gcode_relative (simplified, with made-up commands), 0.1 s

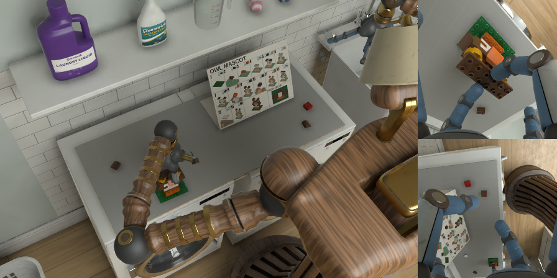R 474 -476 439, 0 0 -100, -62 79 0, 44, tips 0 -32 179, 143 0 160, 0 32 179, -145 0 158. L 519 378 145, -1 0 -100, -100 4 1, 25, tips 0 21 163, 122 0 174, 0 -23 163, -121 0 175. Base. Camera -266 741 1674, 46 -32 -83, -50 -86 5

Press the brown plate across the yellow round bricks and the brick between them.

T1 G91 G1 X0.0 Y0.0 Z0.0 A0.0 B0.0 C0.0 S44.1
T2 G91 G1 X0.0 Y0.0 Z0.0 A0.0 B0.0 C0.0 S9.9
